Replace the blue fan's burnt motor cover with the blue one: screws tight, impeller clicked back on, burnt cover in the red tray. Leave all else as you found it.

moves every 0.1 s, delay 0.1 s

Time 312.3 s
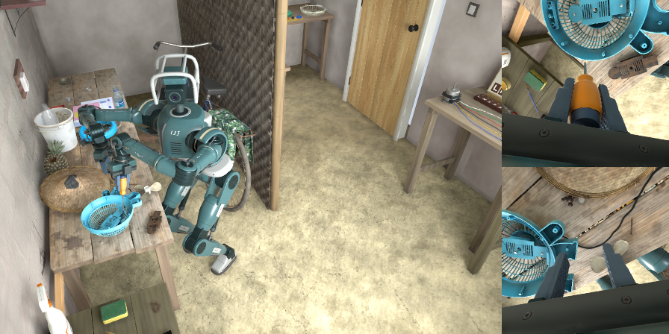C538 R322788614500600500490500600046e287750679 L356773560488597479566523572030e428735539

R498493543501462500500 L462506534511504494500e455502521
R498494533501471500500 L464509532510504494500
R499497518500483499500 L473517523507504496500
L484525514505502498500
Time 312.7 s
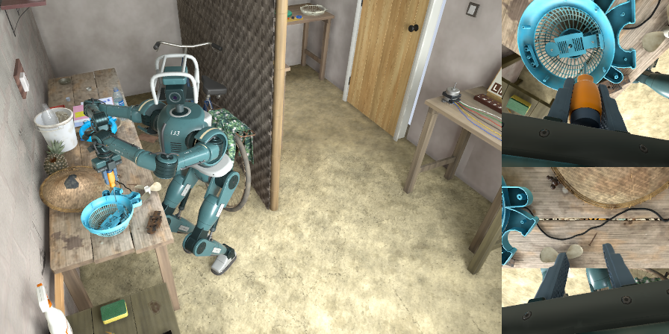C538 R321785632499600500439500579046e288751696 L339776575499600495571505570030e408734548

L493528505
L498527502
L500523500
L501518499
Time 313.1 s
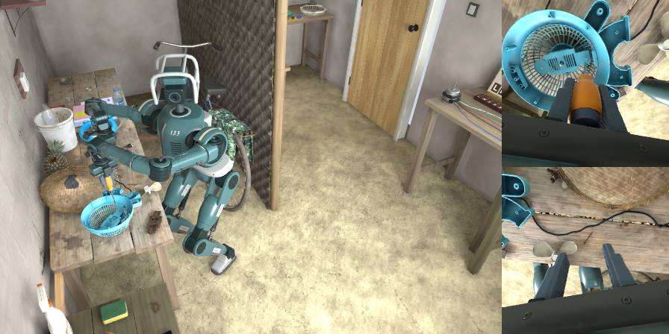C538 R321785634500600500434500575046e288752698 L335787579500600499573500569030e404741550

L500510499
hold
hold
hold
